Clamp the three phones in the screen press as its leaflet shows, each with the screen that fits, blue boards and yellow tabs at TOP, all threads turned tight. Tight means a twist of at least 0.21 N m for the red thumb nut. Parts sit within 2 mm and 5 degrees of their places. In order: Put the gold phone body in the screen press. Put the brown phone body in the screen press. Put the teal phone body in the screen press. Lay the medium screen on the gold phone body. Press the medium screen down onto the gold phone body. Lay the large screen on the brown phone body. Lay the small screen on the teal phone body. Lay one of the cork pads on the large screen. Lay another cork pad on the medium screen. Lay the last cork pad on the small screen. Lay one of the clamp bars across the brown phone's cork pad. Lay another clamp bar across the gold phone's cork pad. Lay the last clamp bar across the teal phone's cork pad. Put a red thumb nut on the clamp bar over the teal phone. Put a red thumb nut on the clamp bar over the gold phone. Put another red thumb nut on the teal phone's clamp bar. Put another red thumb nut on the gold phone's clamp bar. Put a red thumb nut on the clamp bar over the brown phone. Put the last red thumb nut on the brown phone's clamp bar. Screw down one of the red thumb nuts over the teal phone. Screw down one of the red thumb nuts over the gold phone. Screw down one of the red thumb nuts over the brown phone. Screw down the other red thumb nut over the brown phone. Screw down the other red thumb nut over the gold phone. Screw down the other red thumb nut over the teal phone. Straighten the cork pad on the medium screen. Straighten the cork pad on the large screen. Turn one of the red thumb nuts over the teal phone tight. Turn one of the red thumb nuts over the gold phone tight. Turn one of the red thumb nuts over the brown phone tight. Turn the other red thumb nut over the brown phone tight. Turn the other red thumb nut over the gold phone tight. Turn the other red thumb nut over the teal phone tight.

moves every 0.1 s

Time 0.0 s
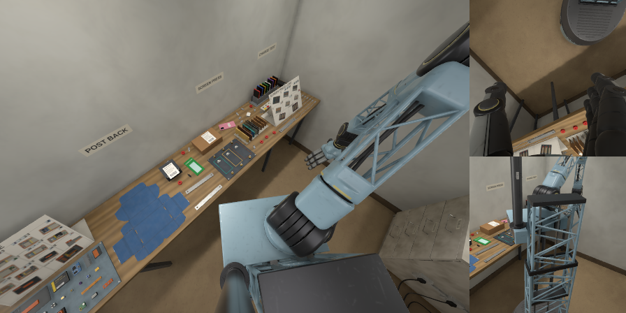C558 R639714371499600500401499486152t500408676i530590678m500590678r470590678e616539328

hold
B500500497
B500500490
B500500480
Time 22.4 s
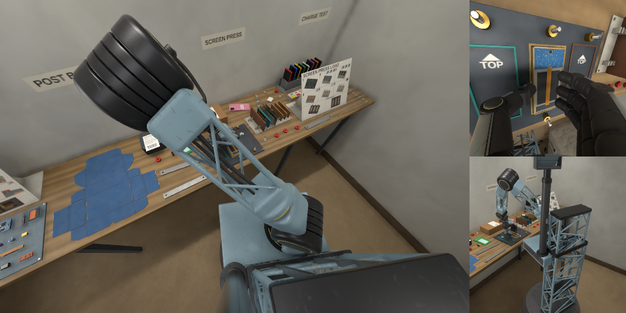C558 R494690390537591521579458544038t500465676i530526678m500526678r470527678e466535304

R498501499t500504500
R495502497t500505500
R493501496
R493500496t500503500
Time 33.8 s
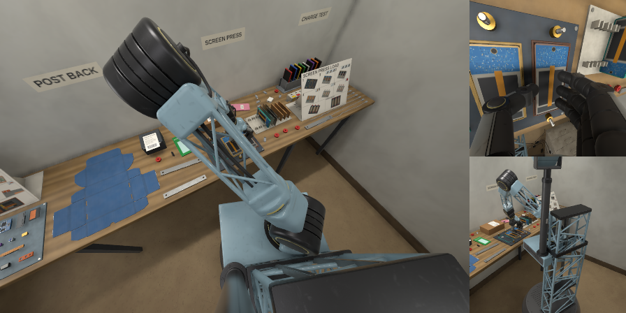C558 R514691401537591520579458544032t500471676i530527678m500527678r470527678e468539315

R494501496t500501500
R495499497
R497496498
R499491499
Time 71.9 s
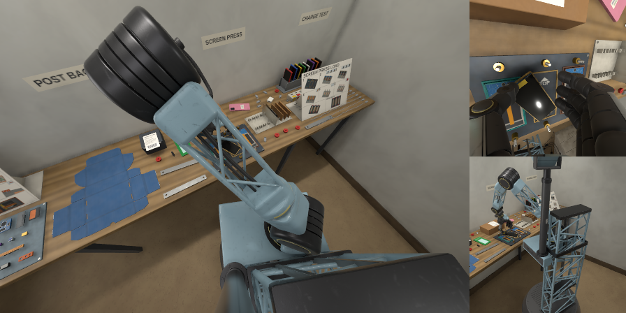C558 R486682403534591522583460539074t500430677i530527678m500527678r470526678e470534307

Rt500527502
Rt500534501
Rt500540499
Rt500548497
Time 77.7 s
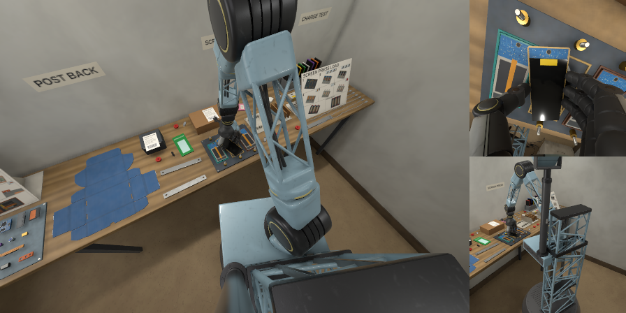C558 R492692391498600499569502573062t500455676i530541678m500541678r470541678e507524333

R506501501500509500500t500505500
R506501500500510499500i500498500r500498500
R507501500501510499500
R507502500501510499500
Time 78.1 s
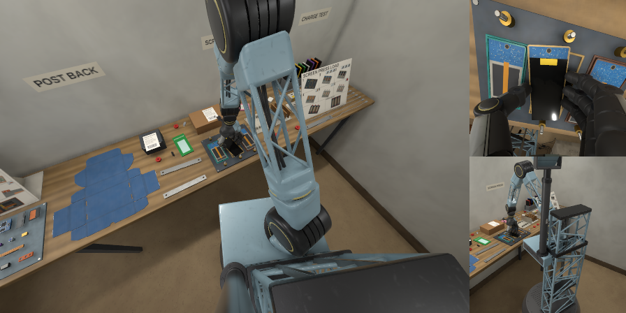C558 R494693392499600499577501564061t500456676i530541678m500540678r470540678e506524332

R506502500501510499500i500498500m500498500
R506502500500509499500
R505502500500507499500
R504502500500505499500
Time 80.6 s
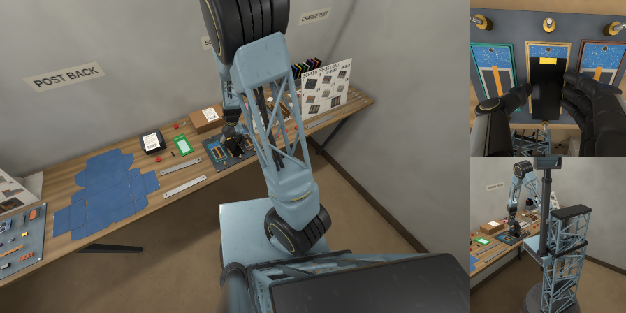C558 R498693391501600500588499547056t500459676i530537678m500538678r470538678e504524331

R498501503
R498501505
R497501505
R497501505
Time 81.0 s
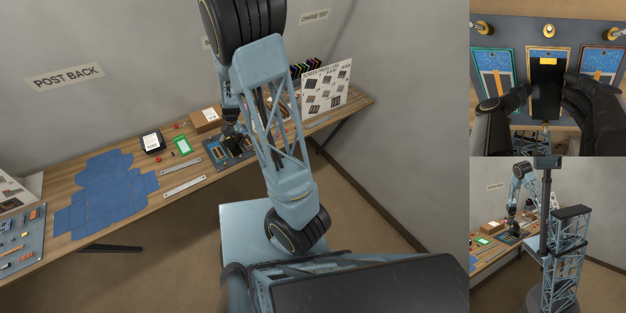C558 R497693393501600500588499547056t500459676i530537678m500538678r470538678e503525331

R498501504
R498501504
R498501505
R497502505
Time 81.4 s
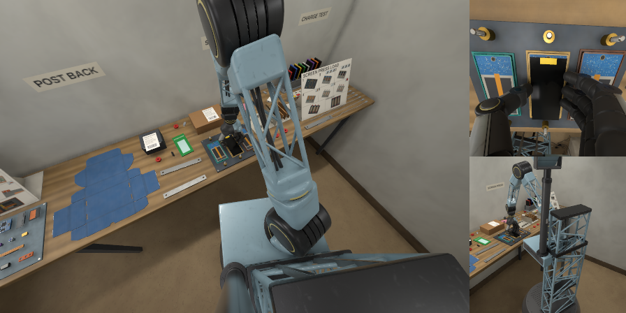C558 R496693395501600500588499547055t500459676i530537678m500538678r470538678e503526332

R497502505
hold
hold
R500501500t500504500i500498500m500498500
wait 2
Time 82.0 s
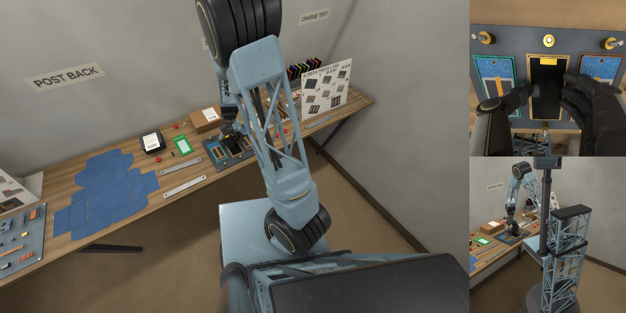C558 R495693396501600500588499547052t500461676i530537678m500537678r470537678e502526332

Ri500498500m500498500
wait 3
Rt500500499i500501500m500501500r500501500
Rt500497500i500503500m500503500r500503500
Rt500496500i500504500m500504500r500504500
Rt500496501i500504501m500504501
Rt500496501
R500500500t500495500i500503500m500503500r500503500
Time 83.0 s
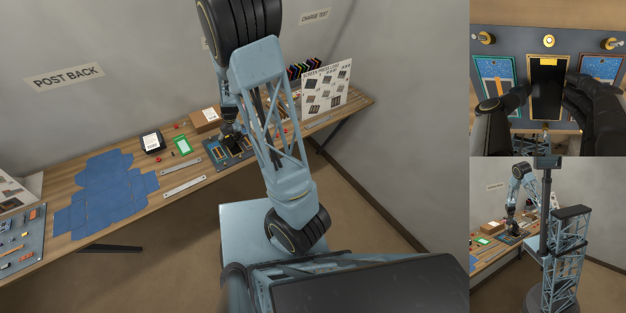C558 R495693396501600500588499547060t500458676i530541679m500541678r470540678e502526333

R500499500t500494500i500503500m500503500
hold
Rt500499500
Rt500501500
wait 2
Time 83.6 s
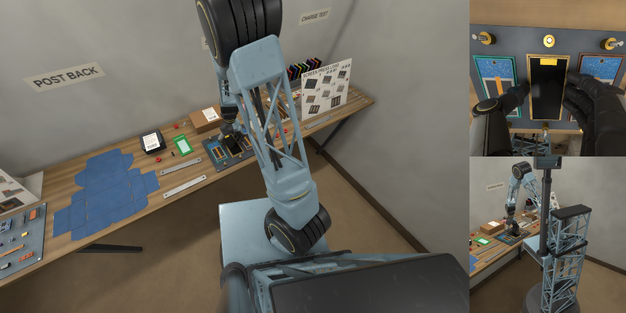C558 R495693396501600500588499547067t500453676i530543678m500543678r470543678e502526332

R501491500t500502500i500499500m500499500
R501481500r500500501
R501467500t500502500i500498500r500499501
R503459503t500506499i500497499m500497499r500497500
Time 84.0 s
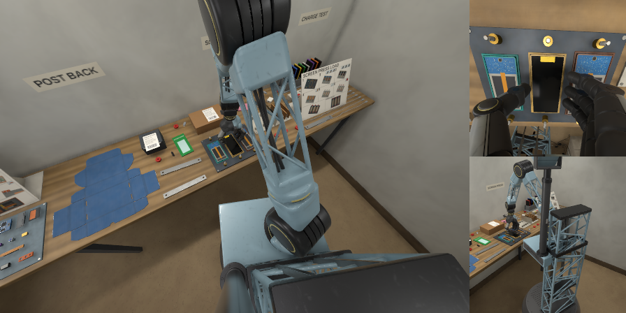C558 R496685396501600500588499547065t500455676i530543678m500543678r470543678e505522327

R515465512501500498500t500503500i500497500m500497500
R527479523502500496500i500498500m500498500
R532492529502500496500t500506500i500496500m500496500r500496500
R533498528501500496500t500503500i500497500m500498500r500497500
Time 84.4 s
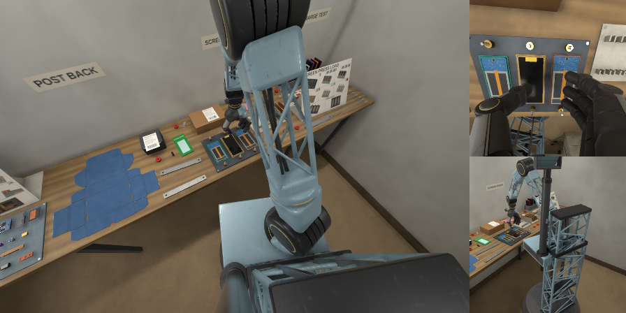C558 R506674404505600503588495547058t500459676i530539678m500540678r470540678e508519324

R533500528502500496500t500505500i500495500m500495500r500495500
R531500528502500496500t500505500i500495500m500495500r500495500
R531500527502500496500i500495500m500495500r500495500
R532500527502500497500t500505500i500495500m500495500r500495500
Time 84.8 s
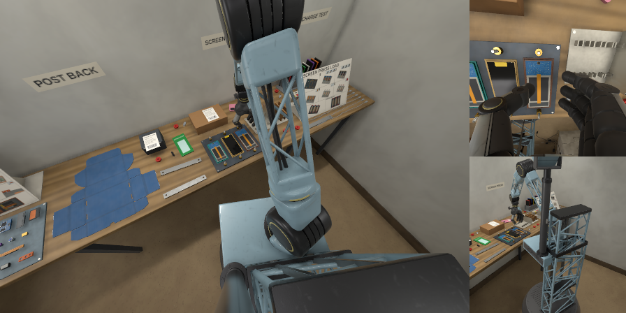C558 R518674415509599504588490547048t500463676i530534678m500535678r470535678e510523331

R532500527503500497500t500505500i500495500m500495500r500495500
R532500528503499496500t500505500i500495500m500495500r500495500
R531499527502499496500t500505500i500495500m500495500r500495500
R532499527502500496500t500505500i500495500m500495500r500495500
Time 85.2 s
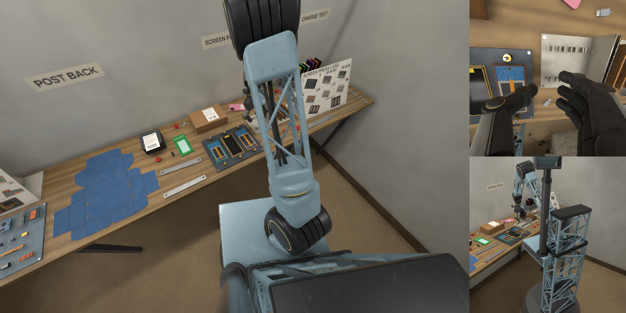C558 R534674428515599508586483547036t500469676i530528678m500529678r470528678e512527339

R533499527503500496500t500505500i500495500m500495500r500495500
R532500527503500496500t500505500i500495500m500495500r500496500
R531500527502500497500t500505500i500495500m500495500r500496500
R531500527502500497500t500505500i500495500m500495500r500496500
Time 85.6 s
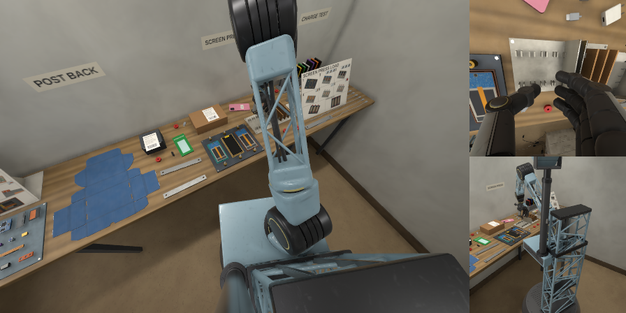C558 R548674440520597510586478547024t500475676i530522678m500523678r470523678e515532346

R532499527503500496500t500505500i500495500m500495500r500496500
R529499525503500496500t500504500i500495500m500495500r500496500
R518500515t500504500i500496500m500495500r500496500
Rt500501500i500499500m500500501r500499500
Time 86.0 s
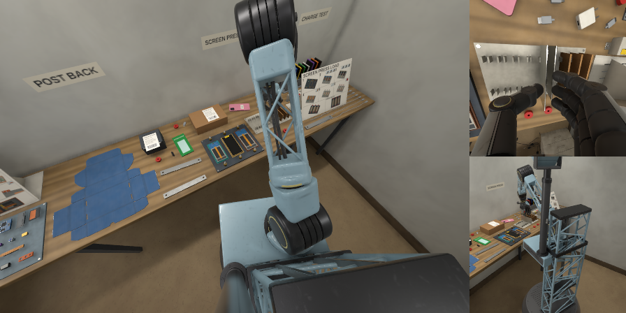C558 R559674450524596513585473546014t500480676i530517678m500517678r470518678e518536352

Rt500504499i500498499m500499499r500498499
Rt500501500i500499500m500499500r500499500
Rr500500501
Rt500504499i500498500m500497500r500498500
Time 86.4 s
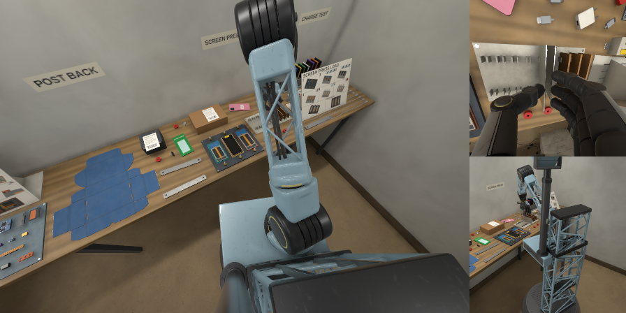C558 R559674450524596513584472546011t500482675i530515678m500516678r470517678e518536352

Rt500508497i500495499m500495499r500495499
Rt500499500i500499500m500499500r500499500
Rt500498501i500501500m500501500r500499500
Rr500501501
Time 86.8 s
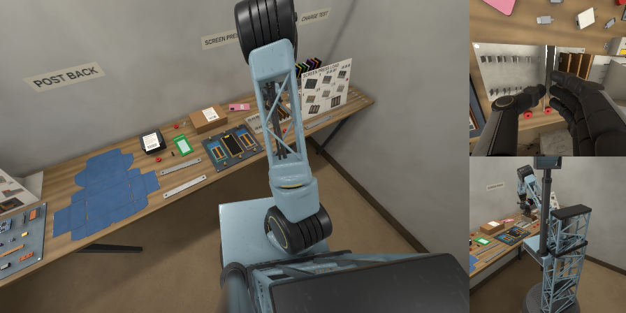C558 R559674450524596513584472546006t500484675i530513678m500513678r470515678e518536352

R500501500
R500508500
R499515500
R499516500500499500500i500501500
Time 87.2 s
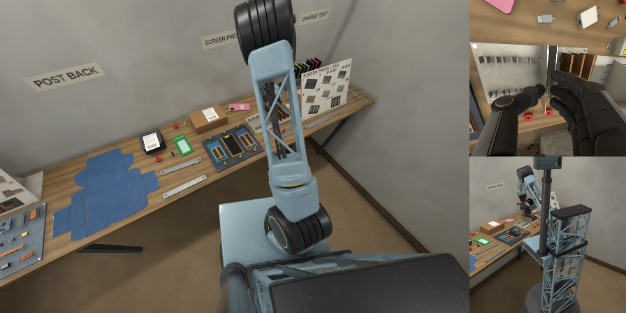C558 R559678450524596513584472546008t500483675i530514678m500515678r470515678e517538354

R500512499
R500509499
R499507500
R498506500
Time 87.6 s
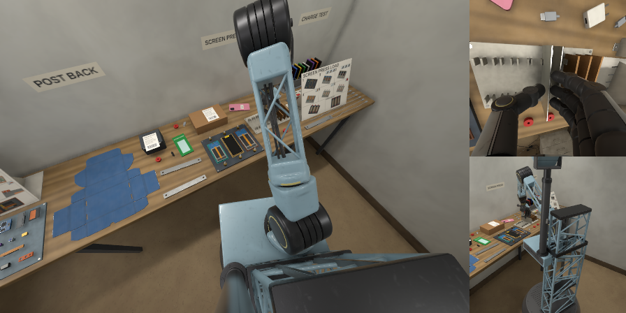C558 R559682450524596514584472547008t500483675i530515678m500515678r470515678e517540356

R499505499t500501500i500499500m500499500r500497499
Rt500504500i500496500m500496500r500494499
R500501500
Rt500504500i500495500m500495500r500501500
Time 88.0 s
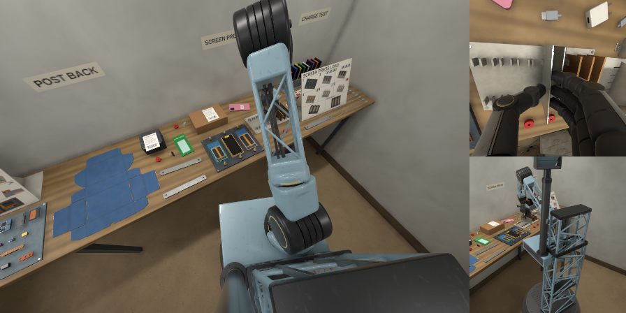C558 R559683450524596514584472547004t500485675i530513678m500513678r470512678e517540357

Rt500504500i500501500m500501500r500501500
Rt500504500i500501500
Rt500499500i500499500m500499500
Rt500503498i500495499m500495499r500497499
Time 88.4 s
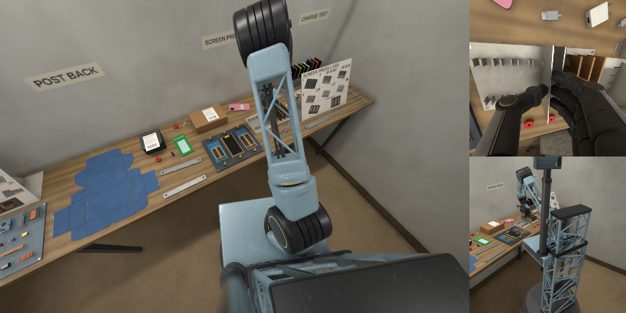C558 R559684450524596514584472547002t500488676i530513679m500513679r470513678e517540357

R501500500t500508496i500492497m500492497r500494498
Rt500511495i500492497m500491497r500493498
Rr500494498
R500500500
Rt500510495
R500499500
R500493500
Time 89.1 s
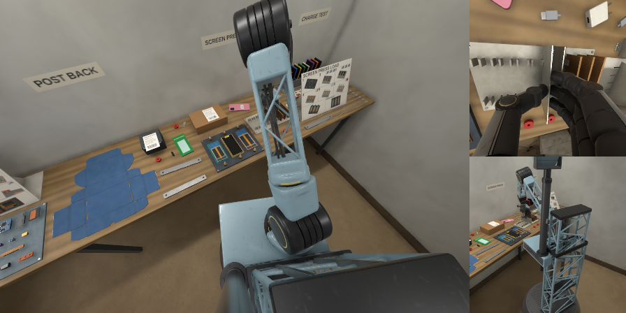C558 R559684450524596513584473547000t500490675i530511678m500511678r470511678e517541357

R500485500
R500478499
R499476497
R489481486500500498500
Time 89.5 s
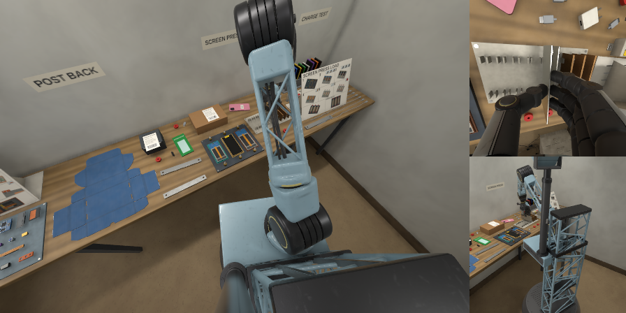C558 R559676450524596514584472547000t500489675i530511678m500511678r470511678e517536352

R477488472501500496500
R468495464502500495500
R468499463503500495500
R469502462502501496500e478487470
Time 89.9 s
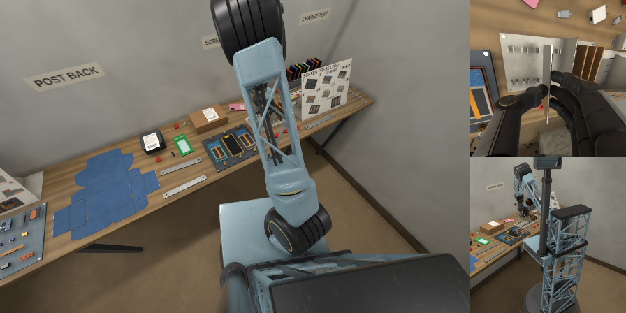C558 R547672436530594517582466546000t500489675i530511678m500511678r470511678e505530340

R468502461502501496500e487486472
R467503462502500496500e482490471
R466505463501500496500e474496471
R468507465501500497500e472499474
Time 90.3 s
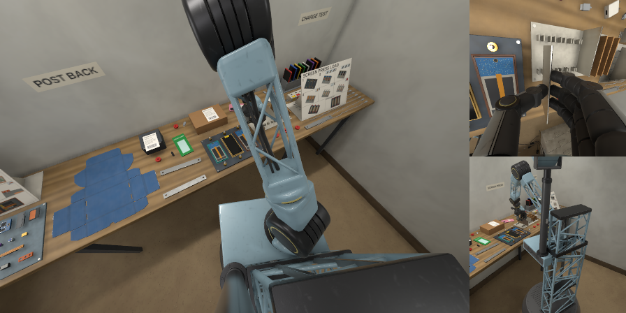C558 R533673420535592520580460544000t500489675i530511678m500511678r470511678e497525327

R472509467500500498500e475500477
R476510471500500499500e480502482
R480510477e485502487
R489506487e492501493
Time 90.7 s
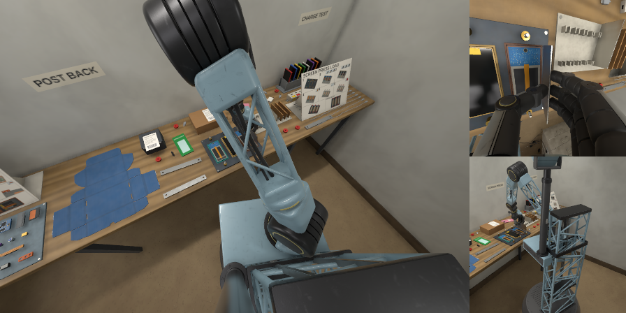C558 R522678407537591521579458544000t500489675i530511678m500511678r470511678e488526318

Re499501499
R500500500
hold
hold
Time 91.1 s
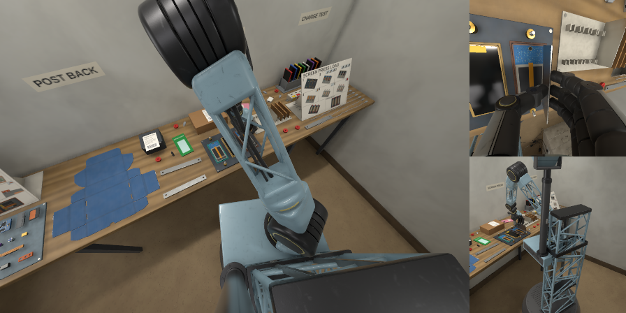C558 R521678406537591521579458544000t500489675i530511678m500511678r470511678e487526318

hold
hold
R502503500500501500500
R504507500
R503507501
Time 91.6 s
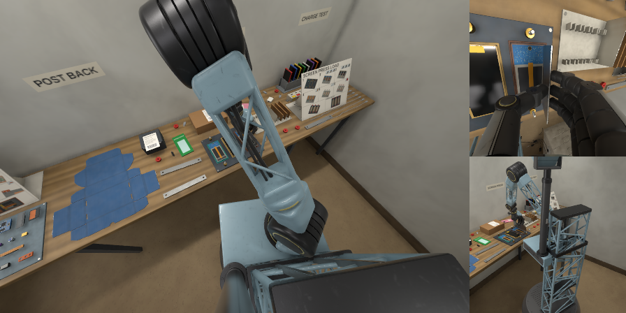C558 R522679406537591520580458543000t500489675i530511678m500511678r470511678e487527319

R501505500t500508497i500496499m500495498r500496499
R500503500t500503499i500499499m500498499r500499499
Rt500499500i500501500m500501500r500501500
hold
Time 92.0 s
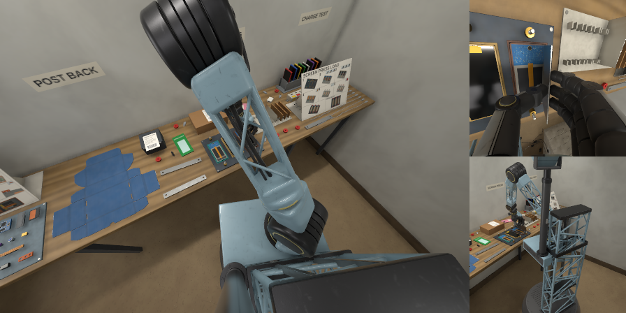C558 R522681406537591520580458543000t500489675i530511678m500511678r470512678e486527320

Rt500499500i500501500m500501500r500501500
hold
Rt500499500m500501500r500501500
R497501498t500496500i500503500m500503500r500503500
R494502497t500499500i500501500m500501500r500501500
